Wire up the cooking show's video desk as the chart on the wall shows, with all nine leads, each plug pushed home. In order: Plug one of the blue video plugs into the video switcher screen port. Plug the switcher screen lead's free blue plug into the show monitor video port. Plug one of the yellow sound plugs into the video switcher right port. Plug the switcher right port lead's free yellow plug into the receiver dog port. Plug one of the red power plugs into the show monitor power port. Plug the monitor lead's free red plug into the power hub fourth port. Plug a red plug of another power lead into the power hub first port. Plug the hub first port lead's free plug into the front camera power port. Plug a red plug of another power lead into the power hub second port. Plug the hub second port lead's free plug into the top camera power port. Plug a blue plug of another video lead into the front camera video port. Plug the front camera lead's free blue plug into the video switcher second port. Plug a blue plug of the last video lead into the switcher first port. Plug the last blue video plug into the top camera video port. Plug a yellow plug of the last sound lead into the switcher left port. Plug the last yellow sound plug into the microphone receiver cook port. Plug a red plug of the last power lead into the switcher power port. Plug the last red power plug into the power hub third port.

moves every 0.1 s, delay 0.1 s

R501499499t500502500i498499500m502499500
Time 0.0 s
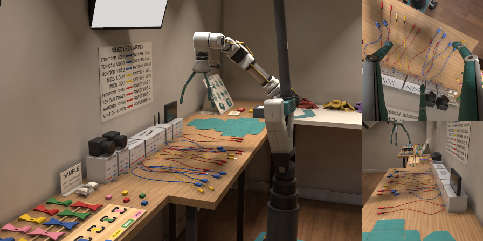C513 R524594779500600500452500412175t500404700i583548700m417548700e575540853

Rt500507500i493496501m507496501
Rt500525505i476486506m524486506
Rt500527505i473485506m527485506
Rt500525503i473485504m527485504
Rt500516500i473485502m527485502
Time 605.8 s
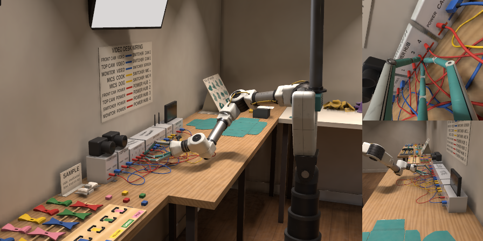C513 R457666793409531528530595491008t500487700i506506700m492505700e579602830

hold
hold
hold
R499498501
R498497501
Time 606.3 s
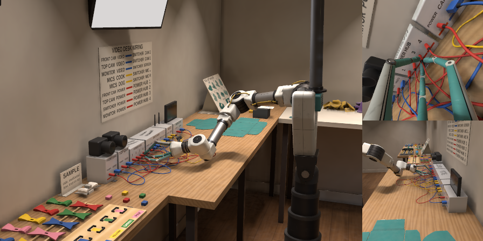C513 R457666793409530528528596492007t500486700i506505700m493504699e579603829

hold
R497497501
R497497500
hold
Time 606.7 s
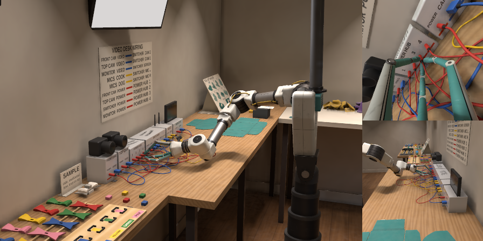C513 R457666793409530528528596492007t500486700i506506700m493504699e579603830

R497498500i498498499m503499500
R497498501i497498499m504498501
Ri497498499m505497500
Rm506495499
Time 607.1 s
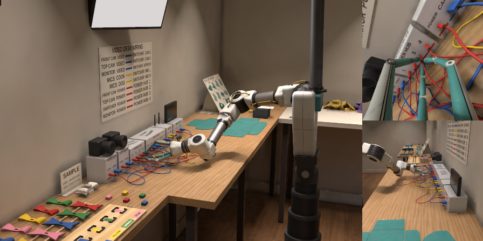C513 R456666793409529528528596492008t500487700i507507700m492505701e579603829

Ri496498499m507494497
Rt500502500m506494497
hold
hold
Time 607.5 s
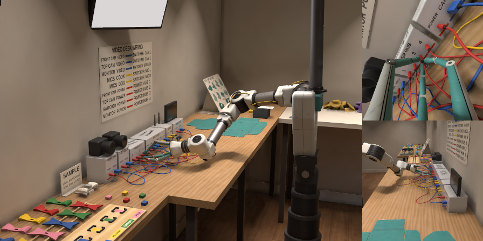C513 R456666793409529528528596492008t500487700i506507700m494504701e579603829

hold
Rt500496499i504502500m495503500
Ri506503500m496503499
Rt500497498m496503499
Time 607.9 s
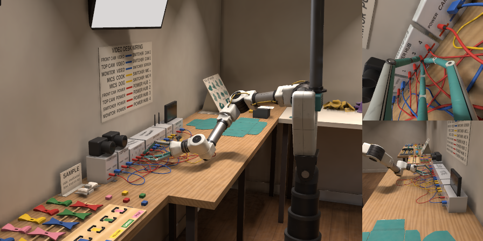C513 R456666793409529529528596492009t500485700i506508700m494504700e579603829

Rt500494500i501500500m498501500
Ri498499500m499500501
hold
Rt500499501
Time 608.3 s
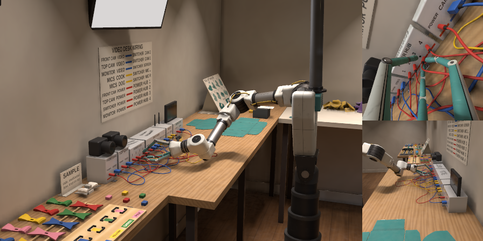C513 R456666793409529528528596492019t500478699i510509700m489507700e579603829

Ri499499500m501499500
hold
hold
Rm501500500
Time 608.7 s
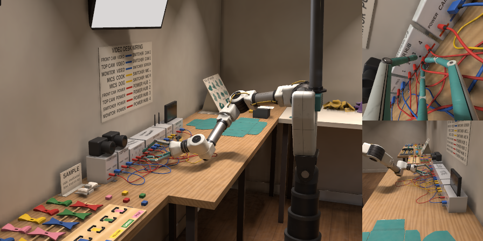C513 R456666793409529529528596492019t500477700i509509700m489506700e579603829

Ri499499500
Ri498498500
hold
Rt500506500i501492498m501499498
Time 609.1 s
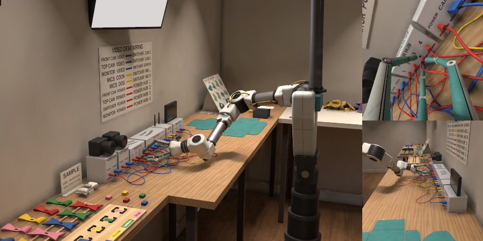C513 R456666793409529529528596492019t500477700i508508700m490506701e579603829

Ri502492498m502498498
Rt500506500i503495499
Rt500507499i501502500m500500501
Rt500507500i500504501
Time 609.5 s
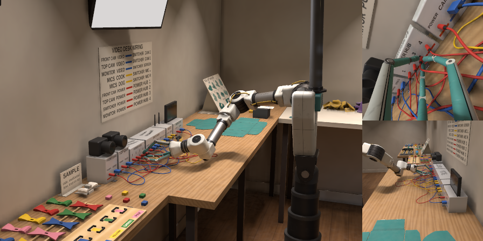C513 R456666793409529529528596492012t500483700i510501699m491505699e579603829

Rt500507499
Rt500507499
Rt500509498m502497498
Rt500509498m502496498
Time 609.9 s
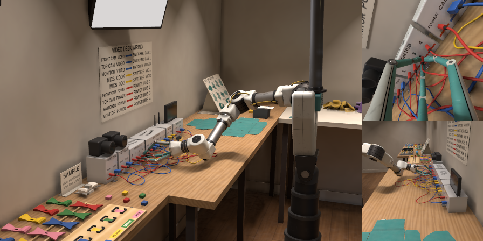C513 R456666793409529528528596492010t500490700i510505700m489507701e579603829

Rt500507497
Rt500503497i499499499m505494497
Rt500496500i498499499m505497498
Rt500494502i499500500m501501500
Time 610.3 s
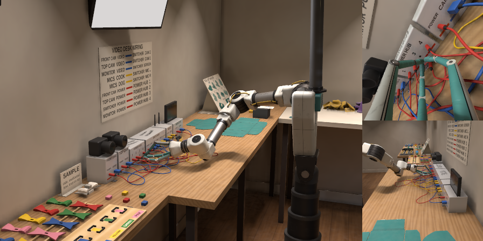C513 R456666793409529528528596492003t500498697i510505699m491503699e579603829

Rm500502501
Ri501500500m499503501
R501498499500501499500t500499501i501500500
R503497498499501497500
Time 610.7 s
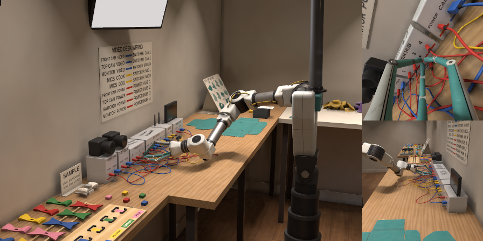C513 R456666793409529529528596492006t500492699i509505699m491505699e579603829

R505494496498502493500
R507490494495505486500
R508487493492509479500
R505486492490512476500
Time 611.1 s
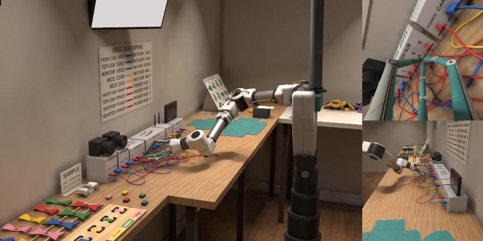C513 R457665793413539530537592488007t500491700i509505699m491506699e578600830

R503488492489514475500
R500491493489514476500
R498494495489512478500
R497497497491509482500
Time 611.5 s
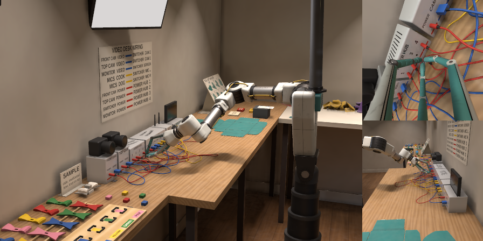C513 R459663792432564536556577470007t500491700i509505699m491506699e573590826

R497499498493506487500
hold
hold
hold
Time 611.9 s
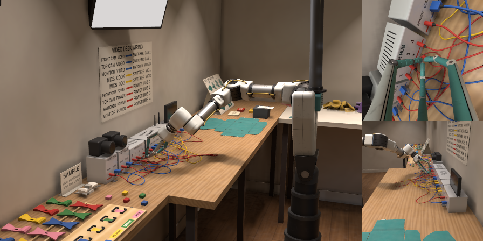C513 R459664791444575535564566461007t500491700i509505699m491506699e569585821

hold
Rt500498499i504502500m496502500
Rt500495499i506503500m494503500
Rt500495500i505503500
Rt500496500
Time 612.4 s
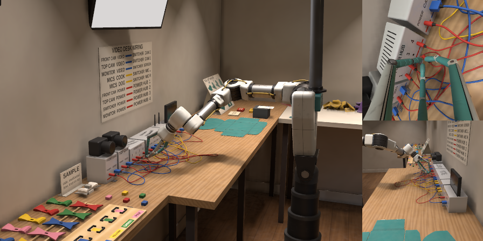C513 R459664791444575535564566461014t500489699i513507699m488507699e569585821

hold
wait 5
R499500500
R498502501
R495505503500499501500
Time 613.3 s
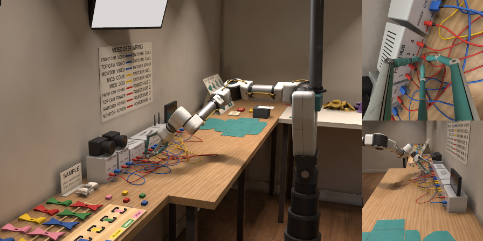C513 R459664791444575535564566461020t500485699i515509699m485509699e569585821

R493508504501499502500
R492511504501498502500
R493513504501499502500
R494513503
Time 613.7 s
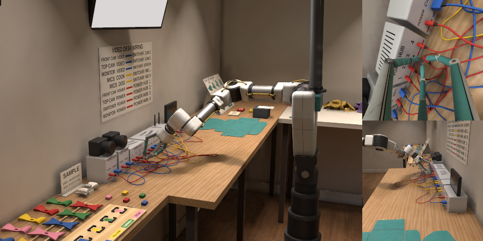C513 R456666793443574534564567462020t500485699i515509699m485509699e569587820

R496513503
R497510502
R499508500
hold
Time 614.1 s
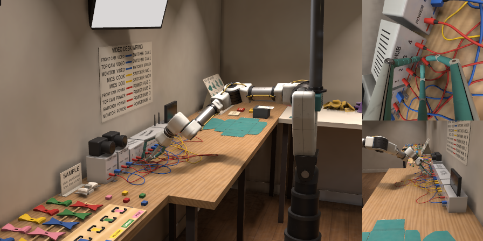C513 R455670794442574534563568462020t500485699i515509699m485508699e569590820

R500504500501500500500
Rm499502501
hold
R500500499
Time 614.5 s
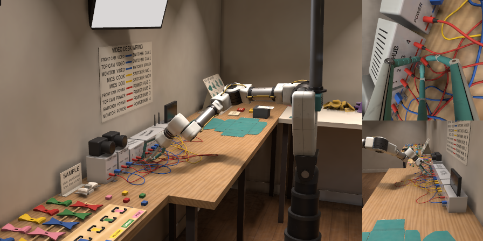C513 R455671794441574534563568463020t500485699i515509699m486507699e569591819

hold
Ri490495497m510495497
hold
Ri491495497m509495497
Ri490495496m510496496
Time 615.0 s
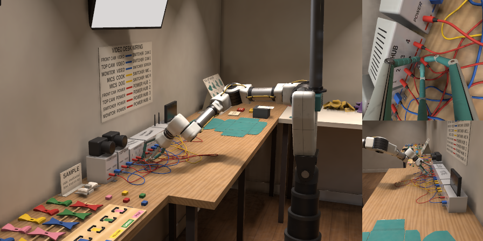C513 R454672794441574534563568463013t500485699i511505698m489505698e569591819

hold
Ri491498497
hold
Ri491500497
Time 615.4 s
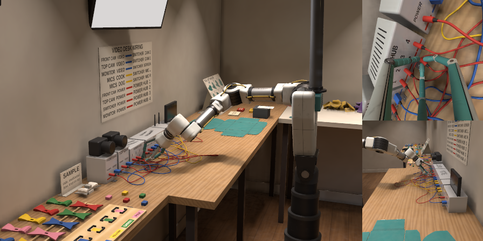C513 R454672794441573534563568463011t500485699i510503697m490504697e569591819

hold
hold
R502494498
R505489497
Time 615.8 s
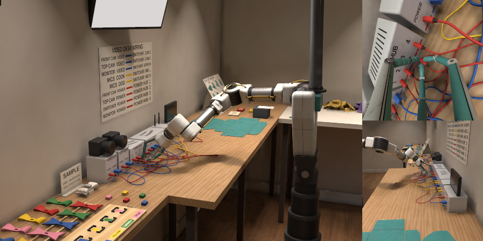C513 R454672794441573535563568463011t500485699i510503697m490504697e569591819

R513483493
R521479488
R527479482500500499500e507485510
R529481478499500499500e505485508
